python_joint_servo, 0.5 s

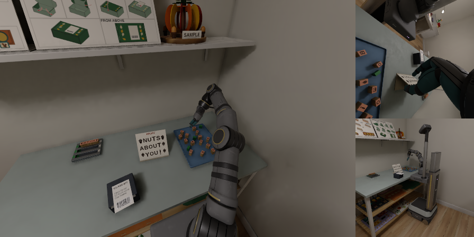R joints 45 54 38 41 9 114 -152, 498 -144 211, 32 28 -91, -67 74 0, 18, tips 13 18 105, 13 61 105, 5 36 62. Torso joints 472. Base. Camera 21 127 677, 74 -28 -62, -36 -93 0
arm.servo_j([0.781, 0.934, 0.672, 0.718, 0.157, 1.984, -2.652])
arm.gripper.move(0.018)
arm.move_thumb(0.013, 0.018, 0.105)
arm.move_index(0.013, 0.061, 0.105)
arm.move_middle(0.005, 0.036, 0.062)
torso.move(0.472)
base.move(0.000, 0.000, 0.000)

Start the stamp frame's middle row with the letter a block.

arm.servo_j([0.779, 0.947, 0.660, 0.789, 0.145, 1.925, -2.659])
arm.move_thumb(0.012, 0.018, 0.105)
arm.move_index(0.012, 0.060, 0.105)
